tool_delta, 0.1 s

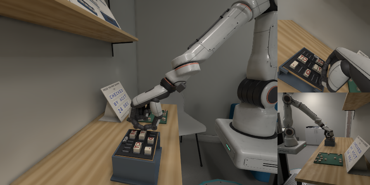R 10 278 498, -7 100 -1, -97 -7 23, 0, tips 24 57 152, 27 73 155, 9 62 93, -14 58 83, -30 58 75. Base. Camera 379, -1 24 97, 100 3 0

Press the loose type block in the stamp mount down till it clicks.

R499498499501499500500t501507499i501493499m500501497r499501497l500501498 B500500500
